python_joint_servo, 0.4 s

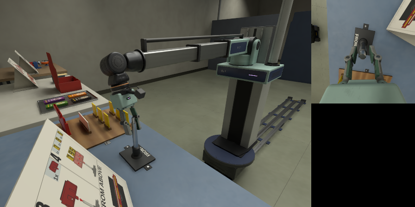R joints -2 90 250 297 17 -92 -100, 1045 101 118, -5 30 -95, 98 21 1, 34. Torso joints 658. Camera 1286 540 419, -57 -72 -39, -78 63 -3
arm.servo_j([-0.034, 1.566, 0.250, 0.297, 0.303, -1.610, -1.744])
arm.gripper.move(0.034)
torso.move(0.658)

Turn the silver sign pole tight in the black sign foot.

arm.servo_j([-0.095, 1.576, 0.263, 0.294, 0.056, -1.649, -2.507])
